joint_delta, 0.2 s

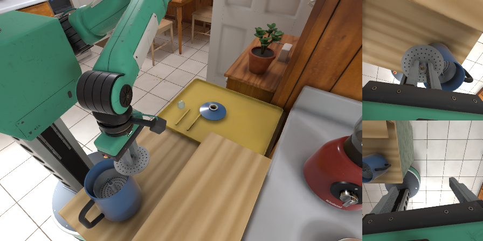R joints 139 70 -108 109 -65 112 -139, 448 -412 1204, 0 0 -100, 0 -100 0, 110. L joints 118 7 -108 97 -63 74 -99, 504 -72 1040, 1 0 -100, 0 -100 0, 17. Torso joints 595. Base. Camera 731 -258 1459, -28 61 -74, 92 40 -2

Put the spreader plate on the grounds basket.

R500500500501500499500500 L502446513486509490540484 B500500500
